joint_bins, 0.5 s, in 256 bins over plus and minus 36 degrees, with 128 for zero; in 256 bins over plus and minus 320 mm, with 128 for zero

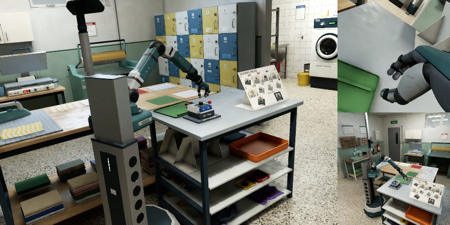R joints 10 39 91 11 19, 719 -96 107, 9 18 -98, 90 -43 1, 30, tips 15 24 124, 24 69 125, 7 69 125. Torso joints 641. Base. Camera -1038 -1169 624, 74 60 -29, 61 -79 -8

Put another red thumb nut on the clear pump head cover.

98 163 73 152 111 81 128 128 128 128 128 128 128 128 128 128 128 128 128
